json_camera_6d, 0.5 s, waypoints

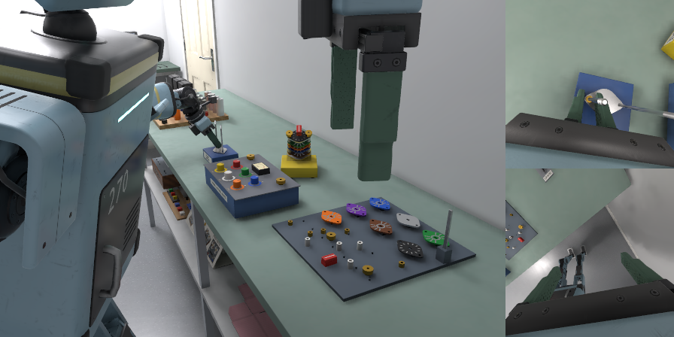R 82 -27 340, 4 93 37, -2 38 -93, 110. L -130 -91 1546, 51 71 50, 39 33 -86, 20. Base. Camera 547, -4 -93 -37
{"right": {"position": [0.082, -0.027, 0.340], "rotation": [0.999, -0.032, -0.031, -0.016, 0.375, -0.927], "gripper": 0.110}, "left": {"position": [-0.130, -0.091, 1.546], "rotation": [0.770, -0.629, 0.107, 0.387, 0.327, -0.862], "gripper": 0.020}, "base": [0.000, 0.000, 0.000]}

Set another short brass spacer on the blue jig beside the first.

{"right": {"position": [0.082, -0.027, 0.340], "rotation": [0.999, -0.033, -0.031, -0.016, 0.376, -0.927], "gripper": 0.110}, "left": {"position": [-0.154, -0.152, 1.510], "rotation": [0.771, -0.627, 0.112, 0.388, 0.321, -0.864], "gripper": 0.020}, "base": [0.000, 0.000, 0.000]}
